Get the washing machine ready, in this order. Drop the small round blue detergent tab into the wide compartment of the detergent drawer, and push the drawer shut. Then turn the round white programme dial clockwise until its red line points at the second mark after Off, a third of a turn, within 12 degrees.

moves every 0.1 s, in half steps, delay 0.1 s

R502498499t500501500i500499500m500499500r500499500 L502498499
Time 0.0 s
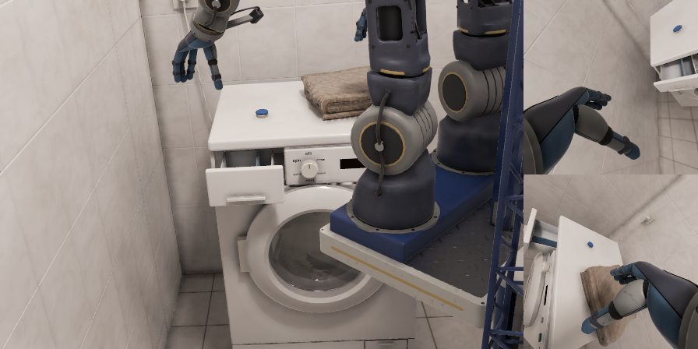C526 R564598629500600500431500572081t513490603i518589604m503590605r489590602e598509544 L466589546500600500569500428081t513510603i518411604m503411605r489410602e547508490

R493502504
R478510511i500498501
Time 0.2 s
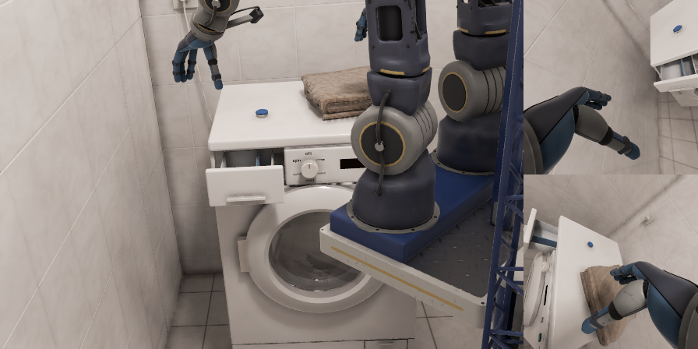C526 R564598629500600500431500572081t513490603i518588604m503589605r489589602e598509544 L466589546500600500569500428081t513510603i518411604m503411605r489410602e547508490

R457520520t500502501i500498501m500497500r500497500
R439530529t500503501i500497501m500499500r500499500
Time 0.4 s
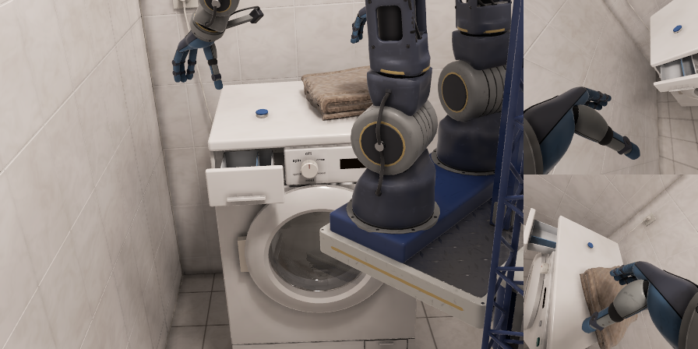C526 R560600631500600500431500572081t513491603i518588605m503589605r489589602e597509546 L466589546500600500569500428081t513510603i518411604m503411605r489410602e547508490

R427536537t500505501i500496501m500495500r500495500
R419538540t500508502m500499501r500495500
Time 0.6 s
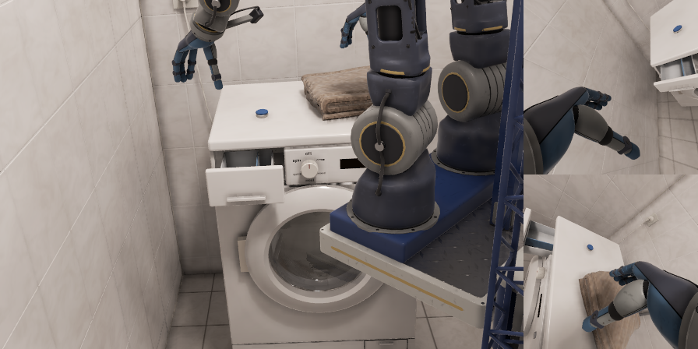C526 R553604635500600500431501572081t513492604i518585605m503587605r490587602e593510552 L466589546500600500569500428081t513510603i518411604m503411605r489410602e547508490

R416540540t500517502i500493502m500496501r500495500
R418540541t500503500i500498500m500499500r500495500
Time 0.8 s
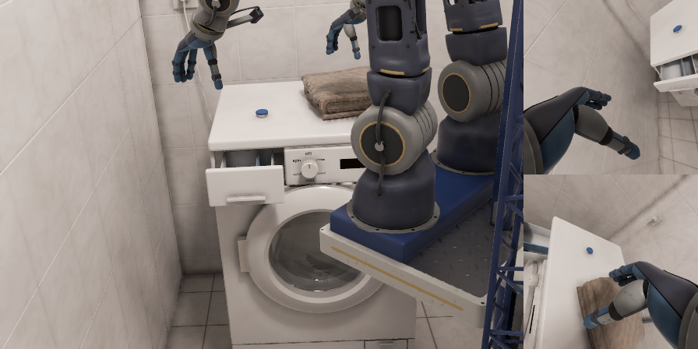C526 R544608639500600499431501572075t513497605i518583606m503585606r490583602e588512560 L466589546500600500569500428081t513510603i518411604m503411605r489410602e547508490

R418538541t500509501i500495501m500496500r500497500
R418538541t500496498i500500498m500497499r500495500
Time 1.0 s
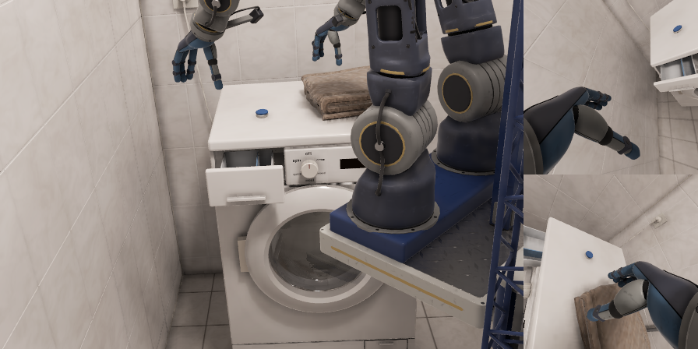C526 R534613644500600499431501572066t513503606i518580607m503584606r490581602e582516567 L466589546500600500569500428081t513510603i518411604m503411605r489410602e547508490

R418540541t500499499i500497498m500496500r500495500
R418540541m500495500r500495500
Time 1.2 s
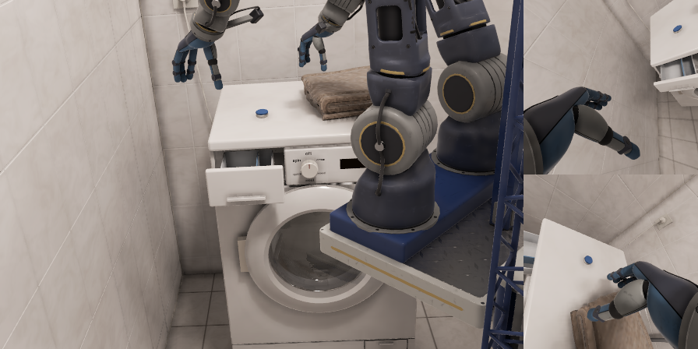C526 R525618649500600499431501572063t513504606i518578607m503582605r490579602e576520573 L466589546500600500569500428081t513510603i518411604m503411605r489410602e547508490

R416540540t500502499i500495499m500495500r500495500
R418540541t500503500i500496500m500494500r500495500
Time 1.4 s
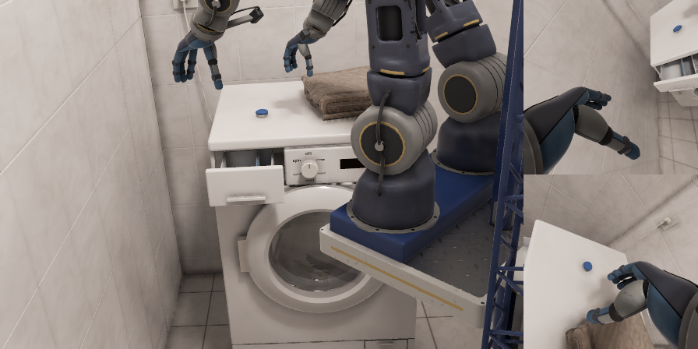C526 R515622654500600499431501572063t513502605i518576605m503579606r490575602e568525578 L466589546500600500569500428081t513510603i518411604m503411605r489410602e547508490

R422542540t500504500i500495500r500496500
R427546537t500505500i500496500m500495500r500497500
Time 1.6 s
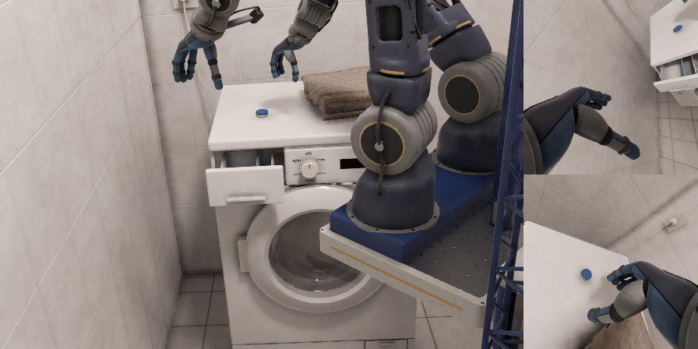C526 R506627658500600499431501572057t513504605i518573605m503576605r490572602e560532582 L466589546500600500569500428081t513510603i518411604m503411605r489410602e547508490

R436554532m500495500
R446562526t500506500i500496500m500498500
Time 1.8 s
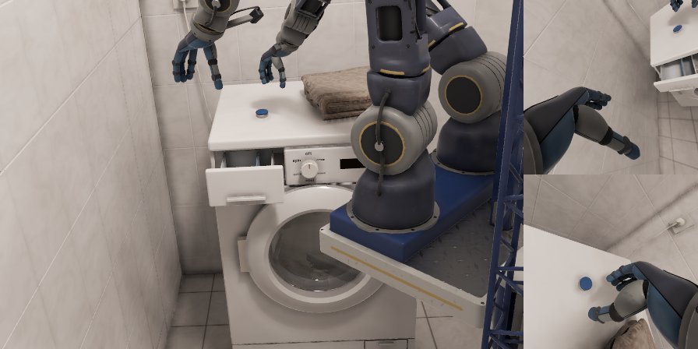C526 R498633662500600499431501572052t513507605i517570605m503573606r490571602e553539586 L466589546500600500569500428081t513510603i518411604m503411605r489410602e547508490

R463558518t501517498i500490499m500495499
R475542510t500506500i500497500m500498500e476542515
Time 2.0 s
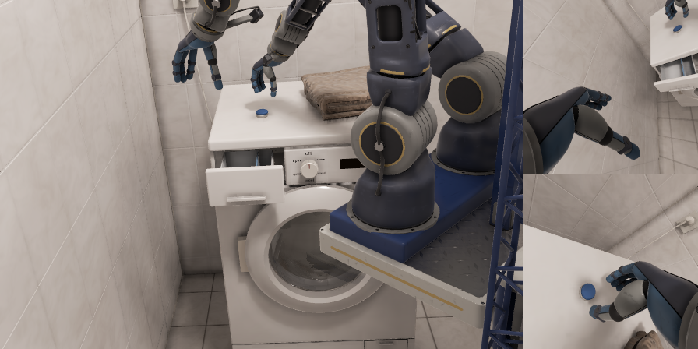C526 R493640665501600499431501572048t513510605i517568605m503571606r490570602e548547589 L466589546500600500569500428081t513510603i518411604m503411605r489410602e547508490

R488524507t500497500i500503500m500499500e485526507
R497510503
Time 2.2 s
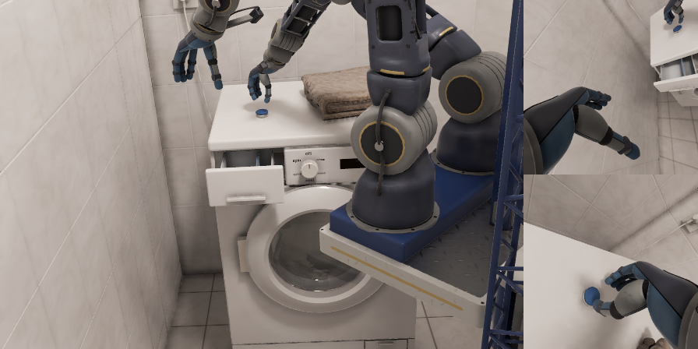C526 R490644666500600500431501572036t513518604i517564605m504569605r490570602e545552591 L466589546500600500569500428081t513510603i518411604m503411605r489410602e547508490

hold
hold
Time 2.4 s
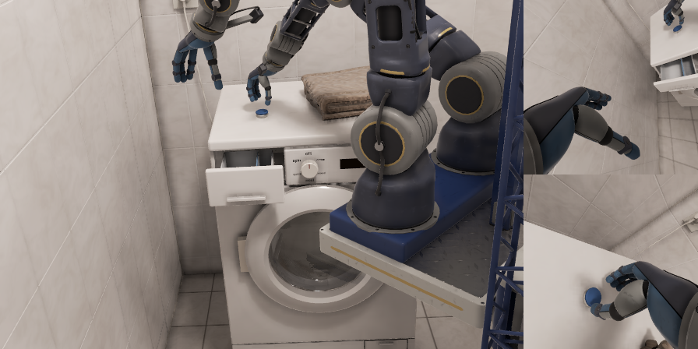C526 R490645667500600500431500572046t513511604i518569605m504570605r490570602e545554591 L466589546500600500569500428081t513510603i518411604m503411605r489410602e547508490

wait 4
R503496497
hold
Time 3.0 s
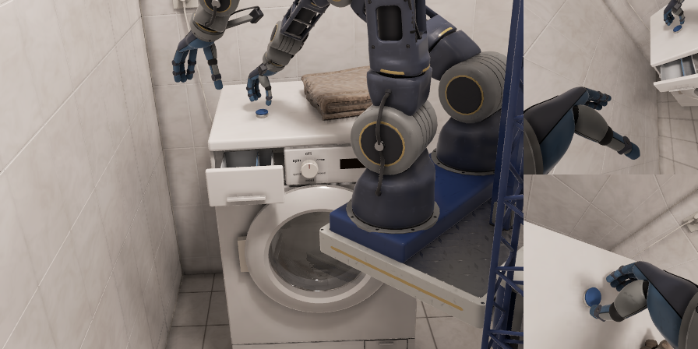C526 R490645667500600500431500572048t513510604i518570605m504570605r490570602e545553591 L466589546500600500569500428081t513510603i518411604m503411605r489410602e547508490

hold
R500500497
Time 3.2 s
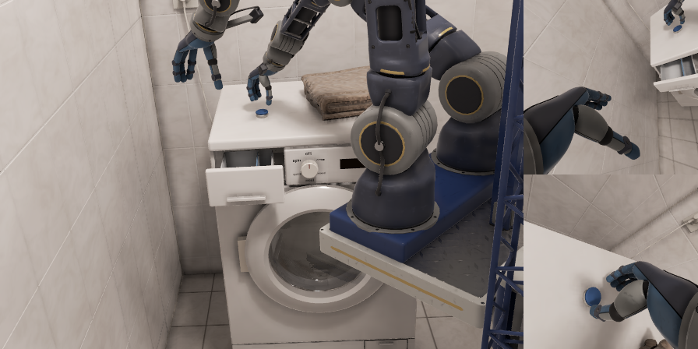C526 R490645667500600500431500572048t513510604i518570605m504570605r490570602e545553591 L466589546500600500569500428081t513510603i518411604m503411605r489410602e547508490

R500512497
R502526499i500499500m500499500r500499500
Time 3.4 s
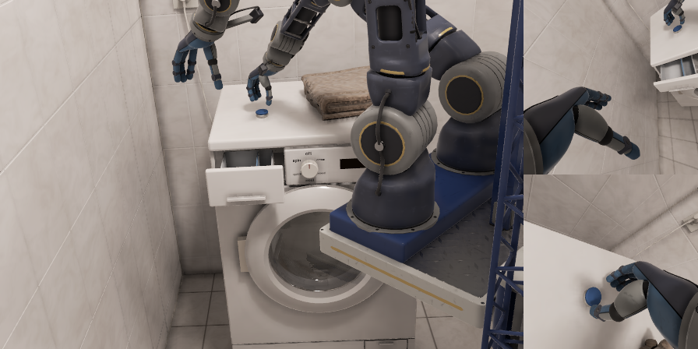C526 R490645666500600500431500572048t513510604i518570605m504570605r490570602e545553591 L466589546500600500569500428081t513510603i518411604m503411605r489410602e547508490

R501532502
R500532500t500501500r500498500
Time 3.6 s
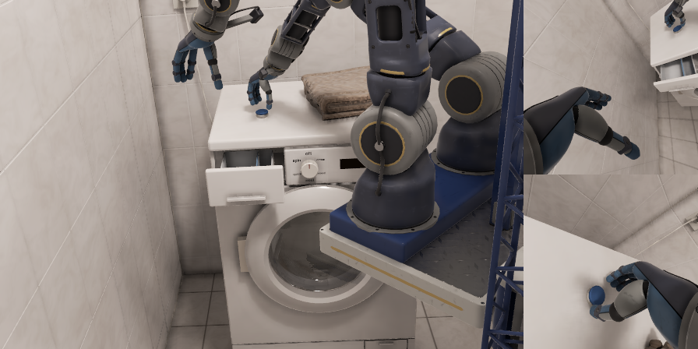C526 R490649667500600500431500572047t513510604i518569605m504569605r490570602e545555593 L466589546500600500569500428081t513510603i518411604m503411605r489410602e547508490

R500526497t500506500i500497500m500499500
R502522499t500501500i500499500
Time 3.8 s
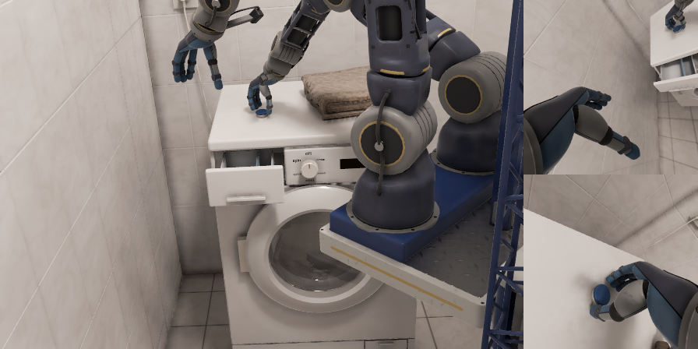C526 R490653667500600500431500572047t513510604i517569605m504569605r490569602e545557594 L466589546500600500569500428081t513510603i518411604m503411605r489410602e547508490

R502512499t500506500i500497500m500498500
Rt500498500i500501500m500499500
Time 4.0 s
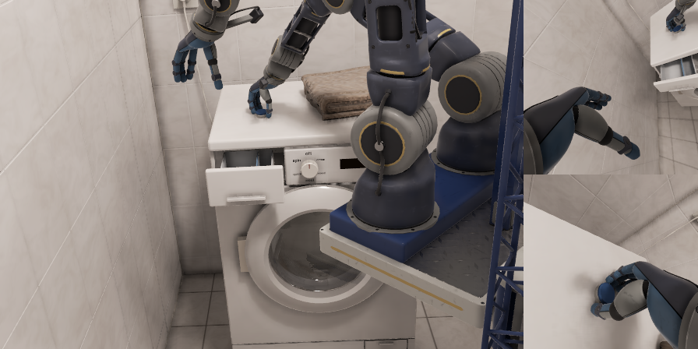C526 R490655667500600500431500572043t513512605i517567605m504568605r490568602e545558595 L466589546500600500569500428081t513510603i518411604m503411605r489410602e547508490

hold
Rt500505500i500494500m500494500r500494500
Rt500502500i500498500m500498500
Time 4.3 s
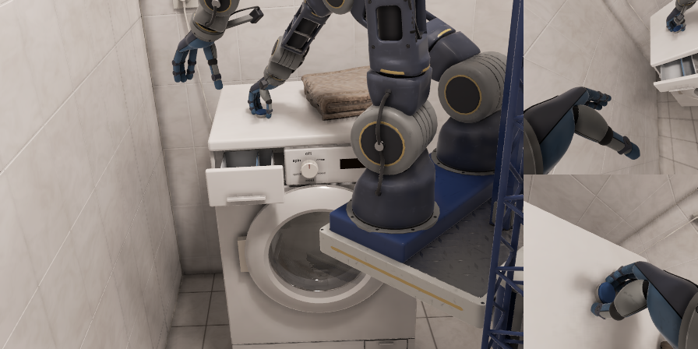C526 R490655667500600500431500572043t513512605i517567605m504568605r490568602e545558596 L466589546500600500569500428081t513510603i518411604m503411605r489410602e547508490

Rt500507500i500497500r500494500
Rt500512498i500494499m500497499r500495500
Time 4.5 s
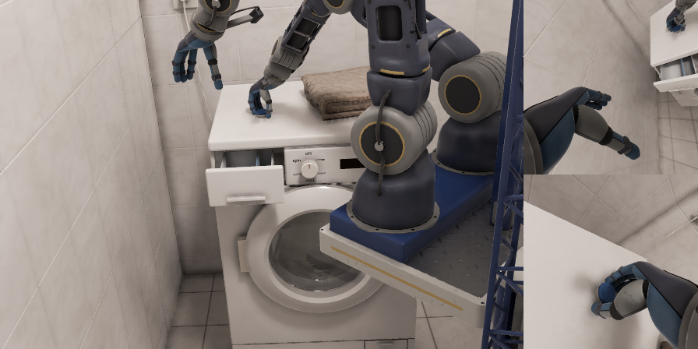C526 R490655667500600500431500572037t513515605i517564605m504564605r490564602e545558596 L466589546500600500569500428081t513510603i518411604m503411605r489410602e547508490

Rt501515497i500492499m500496499
Rt501513497i500492499m500495499r500497500
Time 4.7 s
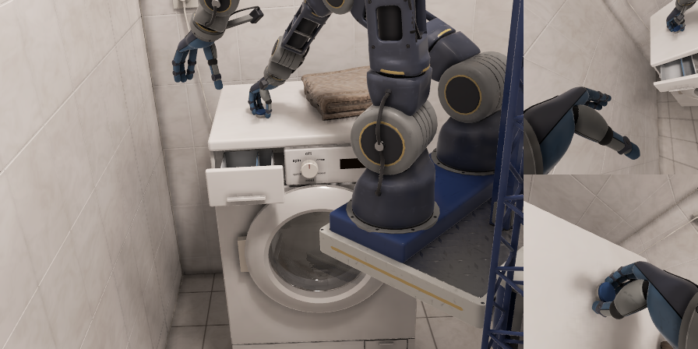C526 R490655667500600500431500572034t513518604i517564605m504565605r490562602e545558596 L466589546500600500569500428081t513510603i518411604m503411605r489410602e547508490

Ri500491498m500495499r500497500
Ri500490498
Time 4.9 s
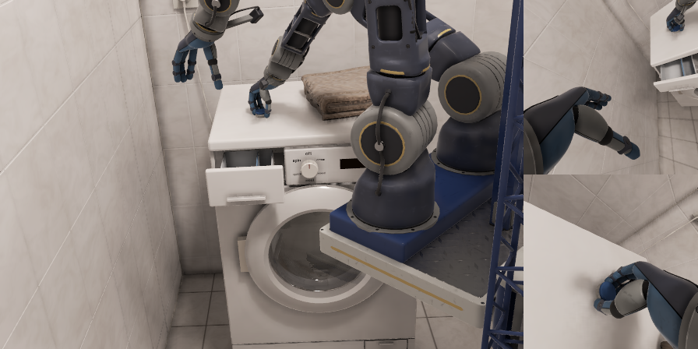C526 R490655667500600500431500572030t513521604i518563605m504564605r490560602e545558596 L466589546500600500569500428081t513510603i518411604m503411605r489410602e547508490

Rt501511497
R500494497t501512497
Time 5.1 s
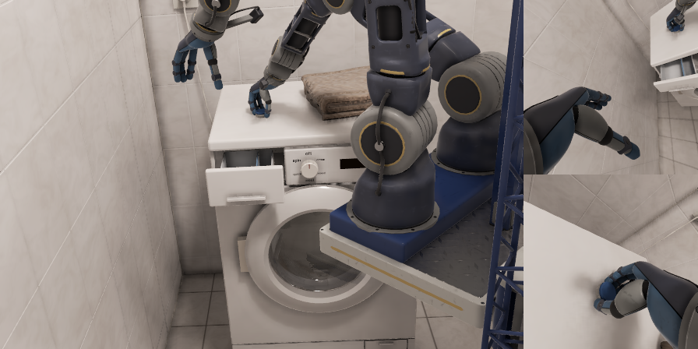C526 R490655667500600500431500572030t513520604i518562605m503563605r490558602e545558596 L466589546500600500569500428081t513510603i518411604m503411605r489410602e547508490

R499480496501498502500
R498466491503494500500
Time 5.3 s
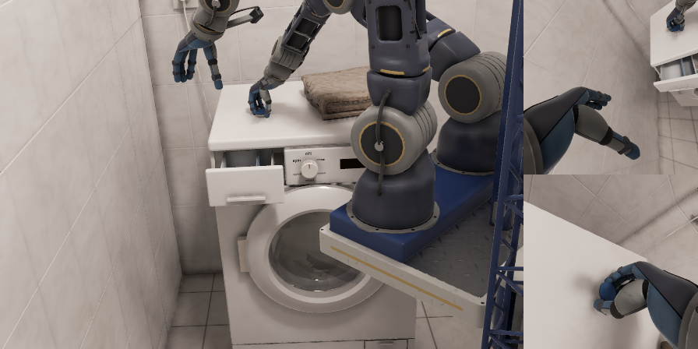C526 R490655666500600500431500572030t513520604i518562605m503563605r490557602e545558596 L466589546500600500569500428081t513510603i518411604m503411605r489410602e547508490

R493460469504490499500
R486466445504486499500
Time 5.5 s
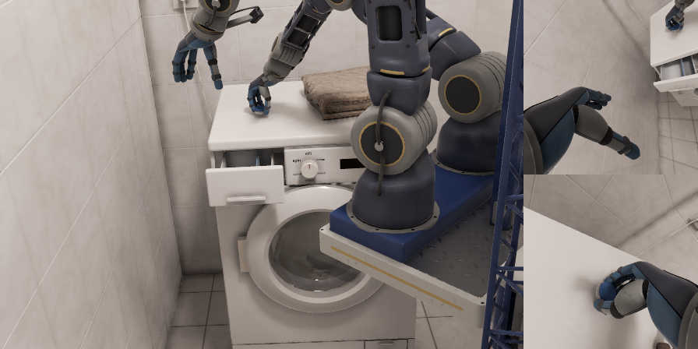C526 R490651666500600501429499571030t513520604i518562605m503563605r490557602e546556595 L466589546500600500569500428081t513510603i518411604m503411605r489410602e547508490

R478480422506484501500
R474496408504484502500
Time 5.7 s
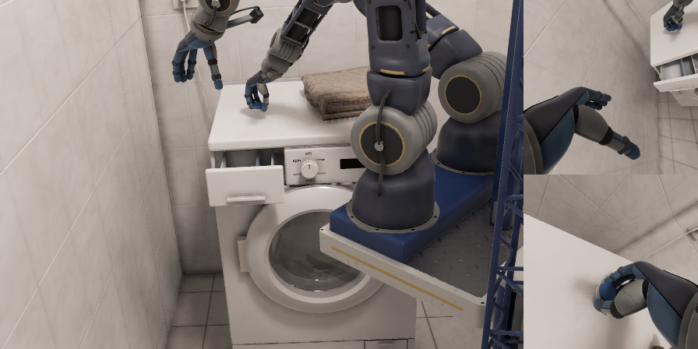C526 R488648660500600503426498567030t513520604i518562605m503563605r490557602e548551592 L466589546500600500569500428081t513510603i518411604m503411605r489410602e547508490

R473504401503484500500
R472504399504484499500
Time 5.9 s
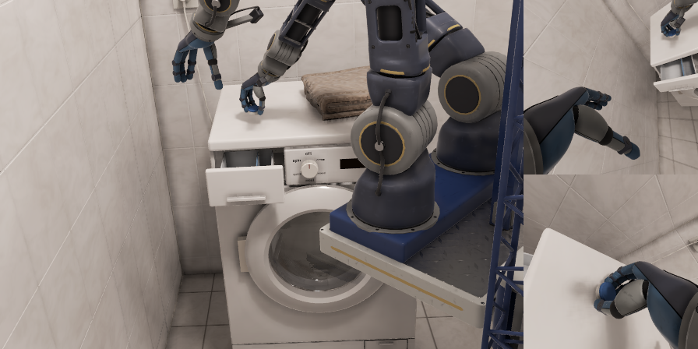C526 R485647650499600505422497562030t513520604i518562605m503563605r490557602e550547591 L466589546500600500569500428081t513510603i518411604m503411605r489410602e547508490

R469504399506484501500
R470504400506484501500
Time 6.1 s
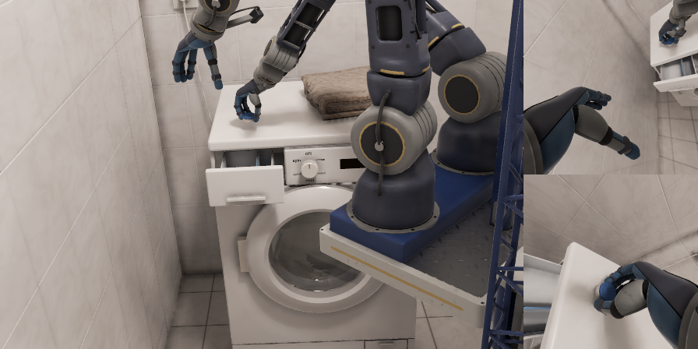C526 R482648639499600506418496557030t513520604i518562605m503563605r490557602e551544589 L466589546500600500569500428081t513510603i518411604m503411605r489410602e547508490

R474504405506484501500e498492488
R475502412503486500500e494496489
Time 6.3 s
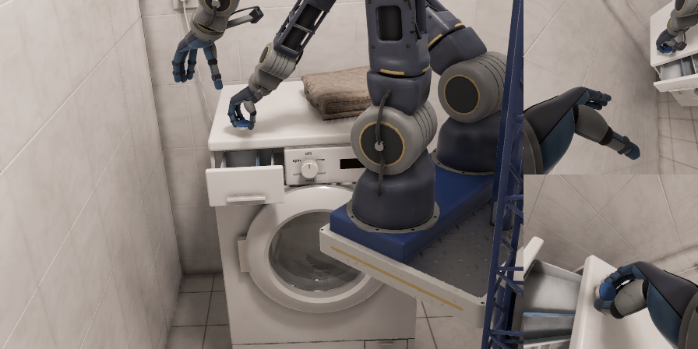C526 R478649628499600509415494552030t513520604i518562605m503563605r490557602e551543588 L466589546500600500569500428081t513510603i518411604m503411605r489410602e547508490

R482502434503490500500
R489500455503494500500
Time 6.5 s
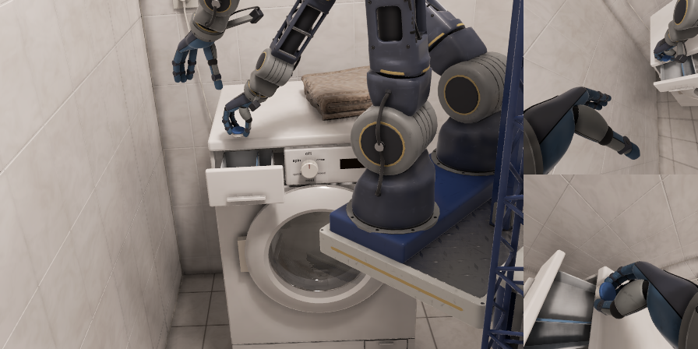C526 R475649618498599510412493547030t513520604i518562605m503563605r490557602e551542587 L466589546500600500569500428081t513510603i518411604m503411605r489410602e547508490

R495500478500496500500
R499498493
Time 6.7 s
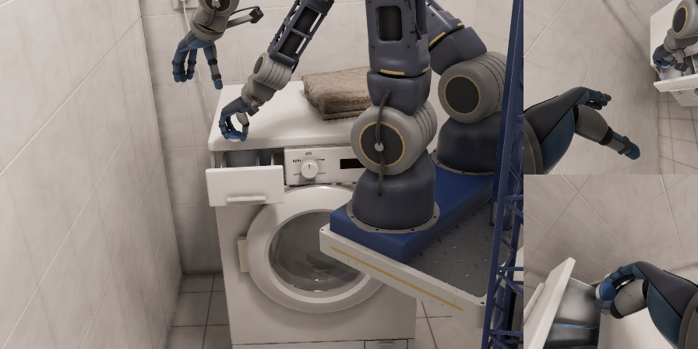C526 R474649613498599511411493545030t513520604i518562605m503563605r490557602e550542586 L466589546500600500569500428081t513510603i518411604m503411605r489410602e547508490

hold
hold
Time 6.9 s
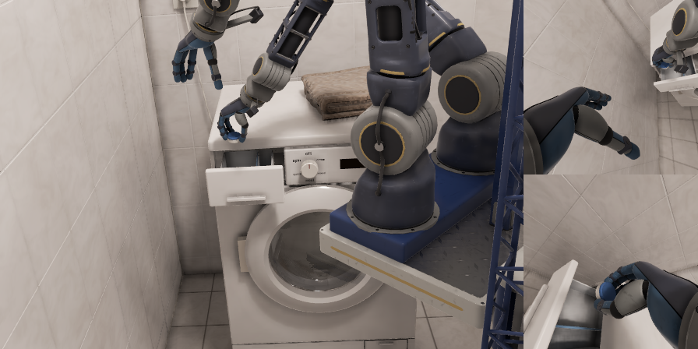C526 R474649613498599511411493544030t513520604i518562605m503563605r490557602e550542586 L466589546500600500569500428081t513510603i518411604m503411605r489410602e547508490

R500514500
R500534500
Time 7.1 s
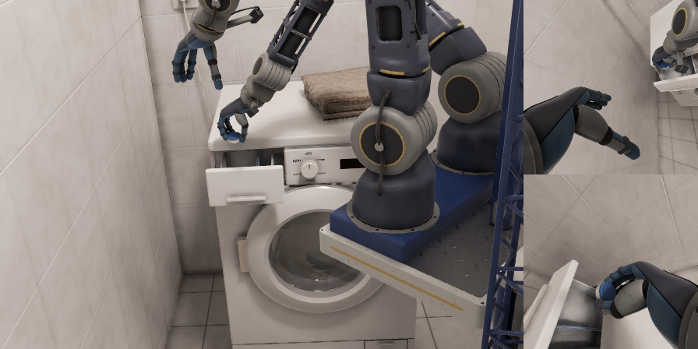C526 R474650613498599511411493544030t513520604i518562605m503563605r490557602e550542586 L466589546500600500569500428081t513510603i518411604m503411605r489410602e547508490

R502558499
R502574499
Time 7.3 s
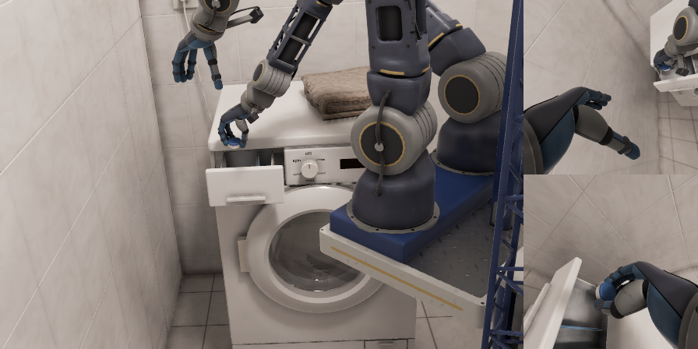C526 R473655613498599511411493544030t513520604i518562605m503563605r490557602e549545588 L466589546500600500569500428081t513510603i518411604m503411605r489410602e547508490

R501574502
R501566502t502512497
